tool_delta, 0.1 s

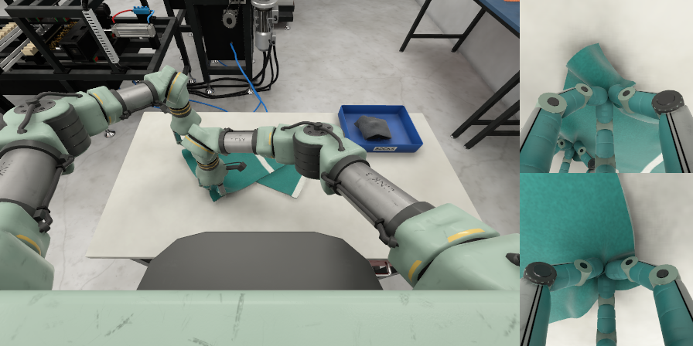R -140 654 357, 0 100 1, -41 1 -91, 3, tips 0 -12 143, 6 4 141, -7 4 141. L -229 601 502, 0 100 0, 8 0 100, 1, tips 0 11 144, 6 -4 143, -4 -5 142. Base. Head 0 57. Camera 1507, 0 84 54, 100 0 0

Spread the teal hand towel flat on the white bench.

R499499504500500500497t500507497i493495496m509494496 L500501501500500500516t500480487i478514481m521515481 B500500500
